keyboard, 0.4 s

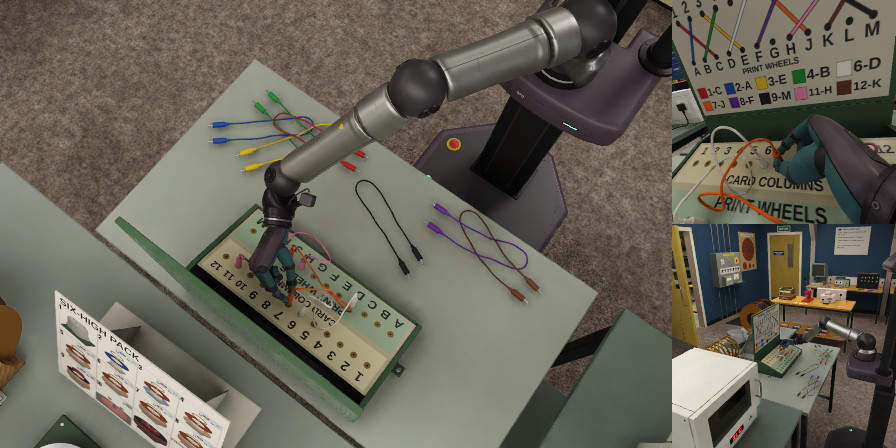R -107 1254 276, 39 56 -73, -70 -34 -63, 0, tips 16 37 124, 18 58 126, 6 45 63, -10 43 56, -22 42 51. Base. Camera 2192, -1 95 32, 100 1 0

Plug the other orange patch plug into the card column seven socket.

> d2 r8 w3 thumb -1 -10 4 index -2 8 4
